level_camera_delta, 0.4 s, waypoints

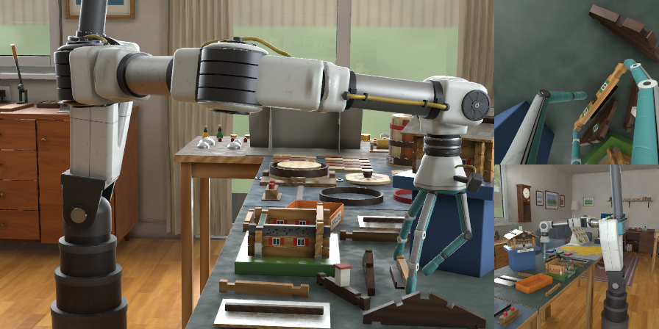R 317 389 1253, 0 100 -1, -100 0 9, 144, tips 0 17 189, 96 53 194, -95 53 195. Base. Camera 425, 0 16 99, 100 -1 0

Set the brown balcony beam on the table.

R501511500500500499485t500500500i483497507m517497507 B500500500
